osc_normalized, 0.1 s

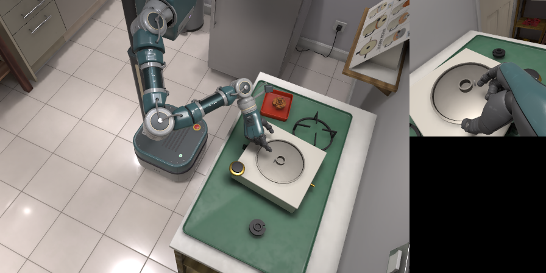R 585 -235 135, 64 17 -75, 26 -96 1, 44, tips 15 6 125, 15 87 126, 6 43 74, -10 40 66, -21 39 60. Base. Camera 610 -937 1216, -20 48 -85, 90 43 3

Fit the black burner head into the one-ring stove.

[0.025, -0.151, -0.003, 0.007, 0.008, -0.066, 0.07, 0.000, 0.000, 0.000, 0.000, 0.000, 0.000, 0.000, 0.000, 0.000, 0.000, 0.000, 0.000, 0.000, 0.000, 0.000, 0.000, 0.000, 0.000]
